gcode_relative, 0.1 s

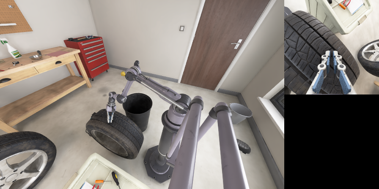R 511 79 676, -6 50 -86, 63 69 35, 7. Camera 36 403 1396, 33 -69 -64, -90 -43 0

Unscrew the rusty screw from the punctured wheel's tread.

G91 G1 X-1.0 Y-0.3 Z-1.7 A0.0 B0.0 C0.0 S8.0
